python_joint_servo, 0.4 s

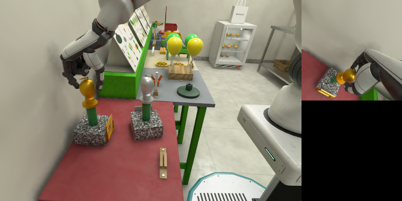R joints 6 26 92 -24 30 1, 759 -95 232, -1 -15 -99, 99 -11 0, 35, tips 21 27 177, 22 105 178, 9 62 104, -14 57 90, -31 56 80. Torso joints 536. Base. Camera 553 452 506, -3 -85 -52, -100 1 4
arm.servo_j([0.111, 0.446, 1.605, -0.412, 0.523, 0.021])
arm.gripper.move(0.035)
arm.move_thumb(0.021, 0.027, 0.177)
arm.move_index(0.022, 0.105, 0.178)
arm.move_middle(0.009, 0.062, 0.104)
arm.move_ring(-0.014, 0.057, 0.090)
arm.move_little(-0.031, 0.056, 0.080)
torso.move(0.536)
base.move(0.000, 0.000, 0.000)

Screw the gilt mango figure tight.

arm.servo_j([0.188, 0.452, 1.597, 0.152, 0.520, -0.787])
arm.gripper.move(0.034)
arm.move_ring(-0.014, 0.057, 0.094)
arm.move_little(-0.030, 0.056, 0.085)
